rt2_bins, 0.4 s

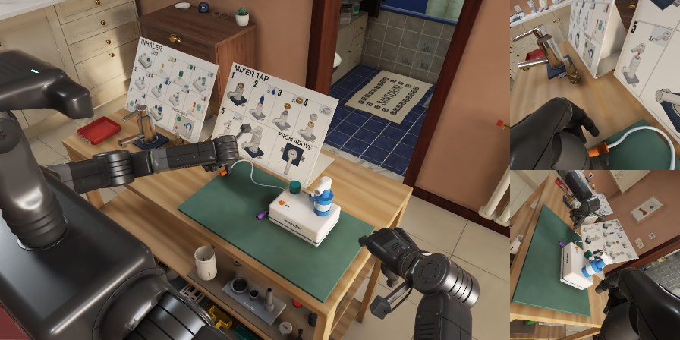R 433 -359 202, 34 11 -93, 40 88 26, 56, tips 15 -1 125, 16 95 126, 7 43 74, -10 40 66, -21 39 60. L 603 227 36, 33 -2 -94, -6 -100 0, 14, tips 15 -28 124, 16 -69 125, 6 -44 74, -10 -40 66, -22 -39 59. Base. Camera -96 -452 883, 59 46 -66, 61 -79 -1

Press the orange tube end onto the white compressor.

0 128 128 128 128 128 128 107 128 128 128 128 128 128 128 128 128 128 128 128 128 128 128 129 128 120 128 128 128 242 128 124 128 128 132 128 128 128 128 128 128 128 128 128 128 128 128 128
